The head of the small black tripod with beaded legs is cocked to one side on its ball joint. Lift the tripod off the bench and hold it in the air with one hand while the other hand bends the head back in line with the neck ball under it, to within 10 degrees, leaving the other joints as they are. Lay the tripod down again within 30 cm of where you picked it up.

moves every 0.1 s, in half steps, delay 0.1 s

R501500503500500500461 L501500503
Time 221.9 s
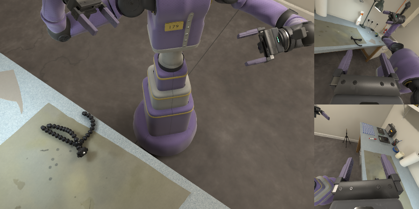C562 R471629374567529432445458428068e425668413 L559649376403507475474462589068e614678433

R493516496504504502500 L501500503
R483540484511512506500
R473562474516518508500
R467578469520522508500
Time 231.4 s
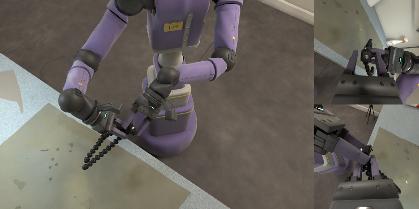C562 R480690331572566479485485402019e445683392 L483686332443544430431429512042e556681393

hold
hold
L500498504500500500460
L502498505500500500460
L503498504500500500460
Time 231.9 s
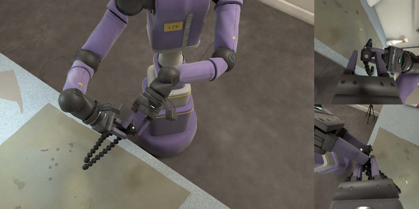C562 R480690331572566479485485402019e445683392 L483686332443544430431429512035e556681393

L503498504500500500465
hold
hold
L503498504502506501500
L503498504507514504500
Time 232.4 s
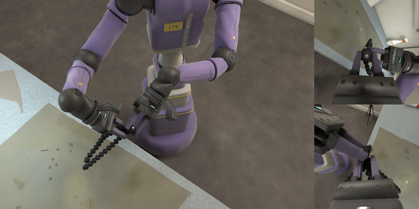C562 R480690331572566479485485402019e445683392 L483686332442544431431428512025e557680393

L503498504513520505500
L502498501517522507500
L502498501519524508500
L504498502517524507500
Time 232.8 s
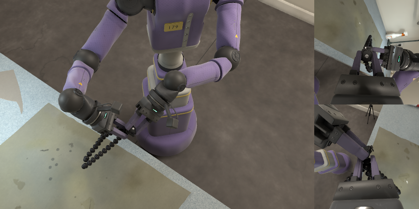C562 R480690331572566479485486402019e445683392 L483686331431548446436425515025e558676392

L503498504517522507500
L501498503517520507500
L501496503513516505500
L502496505507510504500
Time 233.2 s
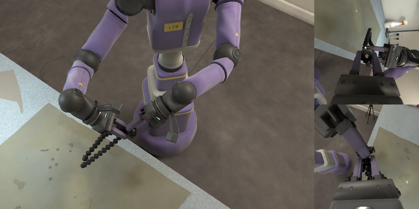C562 R480689331572566479485485402019e445683392 L483686331421551467442420516025e555673391

L502498505505506503500
hold
hold
L502496505499498502521
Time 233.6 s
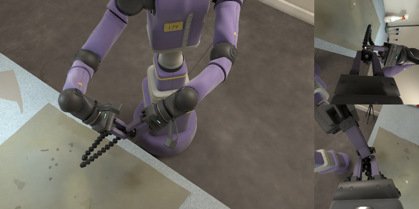C562 R480689331572566479485485402019e445683392 L483686331419551470443419516025e554672391

hold
hold
hold
L505498507
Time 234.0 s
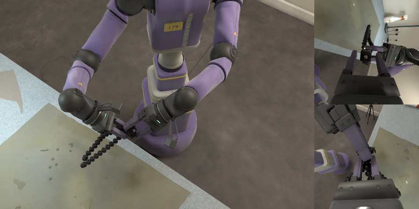C562 R480690331572566479485485402019e445683392 L482686331419550469444419516046e554672391

L524486515
R500498504 L545472521
R495506502500504504500 L561464530
R487520500500508509500 L570458534
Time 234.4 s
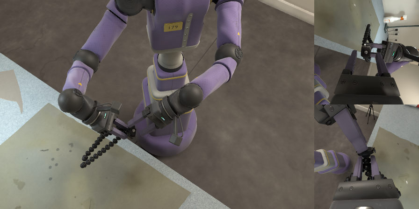C562 R480690331571567478485485402019e445683392 L491681334419550469444419515046e564674391

R477530497498510512500 L569458536
R470536493497514514500 L564462538
R463546492498516517500 L555468533501502498500
R460552490499518520500 L544474528
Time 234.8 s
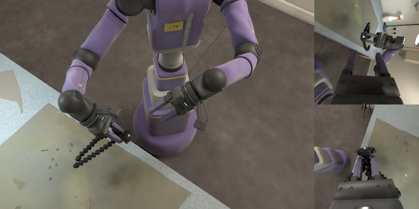C562 R474698329563572472478482404019e442684395 L503673340419550469443419515046e577673393

R456560488499520520500 L526484518
R457564491499520520500e502518510 L511494508
R467564494500516518500
R479560496500512513500
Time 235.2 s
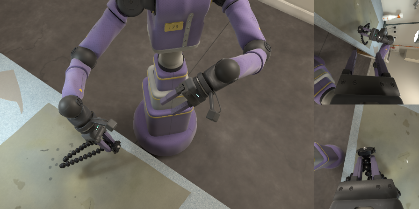C562 R465712326548580464468478408019e442688398 L508671342419551469443419516046e580673394

R490550502498508508500
R498540504497504505500
R501530503 L502498505
R503520504501502503500
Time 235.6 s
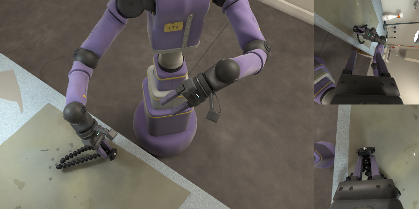C562 R462723325542582461465475410019e442691400 L508671342419551470443419516046e580673394

R502508505
hold
hold
R503498504501500498510 L503498504500500500522
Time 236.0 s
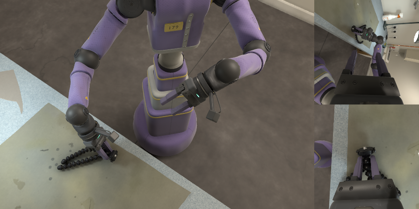C562 R462725325540583461464475410019e442691400 L508671342419551470443419516046e580673394

hold
hold
hold
hold
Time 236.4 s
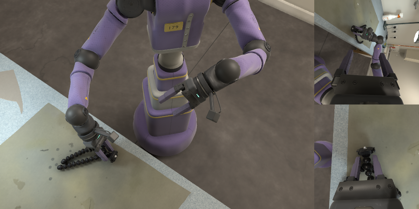C562 R462725325541583462464476410029e443691400 L508671342419551470443419516068e580673394

hold
R500496504
R494486511
R489470517
R481458524
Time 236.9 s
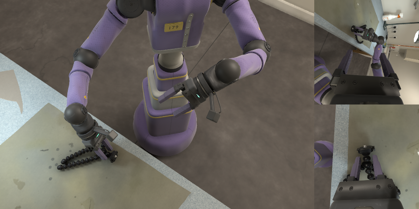C562 R460721327541583462464476410029e441690401 L508671342419551470443419515068e580673394

R474450527
R465442529
R455438530500500500500
R450440530e478474511
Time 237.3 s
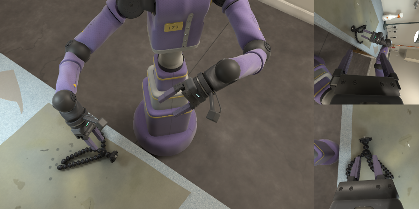C562 R452710332541583461464476410029e434684406 L508671342419551470443419516068e580673394

R450448526
R457456522
R465464520500500500500
R480478512
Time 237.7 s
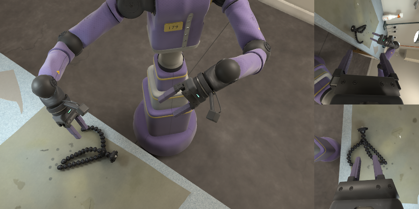C562 R442700336541583461464476410029e430679408 L508671342419551470443419516068e580673394

hold
hold
hold
hold
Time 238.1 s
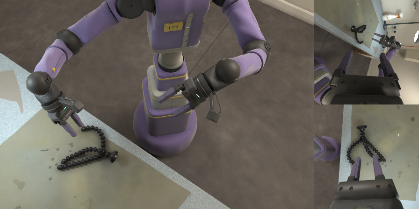C562 R442699337541583461464476410029e430678408 L508671342419551470443419515068e580673394

hold
hold
hold
hold
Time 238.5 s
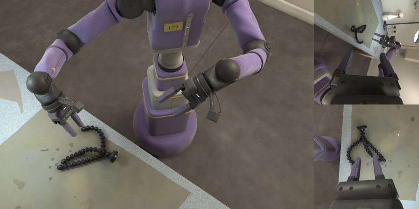C562 R441699337541583461464476410029e430678408 L508671342419551470443419516068e580673394

hold
hold
hold
hold
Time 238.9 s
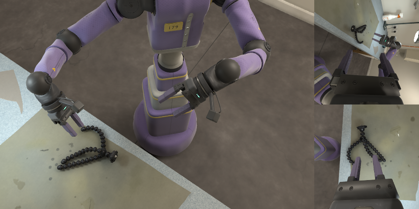C562 R442699337541583461464476410029e430678408 L508671342419551470443419515068e580673394

done
